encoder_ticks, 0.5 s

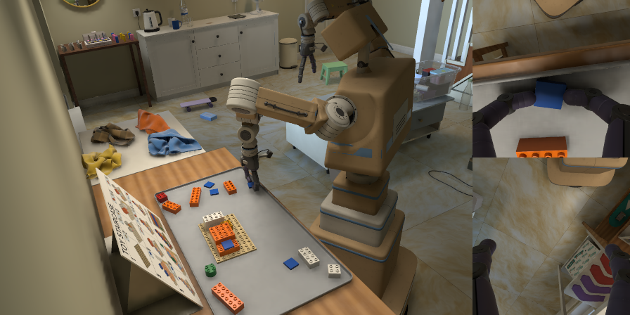R joints 154 22 -115 100 -84 53 69, 348 -214 272, 0 0 -100, 0 100 0, 126, tips 0 -74 146, 0 74 147. L joints -46 137 33 129 -52 5 128, 318 331 3, 0 0 -100, -81 58 0, 28, tips 0 21 130, 0 -24 131. Torso joints 354. Base. Camera -360 1306 814, 53 -69 -50, -82 -57 -8
3799,2297,742,3188,1096,2652,2831,126,0,-74,146,0,74,147,1520,3611,2422,3514,1461,2110,3506,28,0,21,130,0,-24,131,354,0,0,2048

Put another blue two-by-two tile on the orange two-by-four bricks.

3800,2298,742,3189,1096,2652,2832,126,0,-74,146,0,74,147,1549,3605,2422,3524,1449,2131,3509,11,0,7,122,0,1,117,354,0,0,2048
